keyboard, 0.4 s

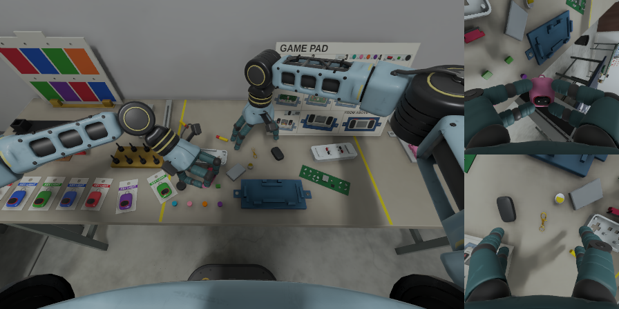R 71 485 389, 0 100 -9, -95 -3 -30, 112, tips 17 -65 131, 19 65 132, -19 65 132, -19 -65 132. L -48 447 216, 64 71 -30, 64 -71 -30, 22, tips 18 19 107, 19 -19 107, -19 -17 106, -19 17 106. Base. Head 0 56. Camera 1325, 0 83 56, 100 0 0

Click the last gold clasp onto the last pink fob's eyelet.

R> a1 s4 x22 thumb 1 14 -1 index 0 -14 -1 middle 0 -14 -1 ring 0 13 -1 L> x15
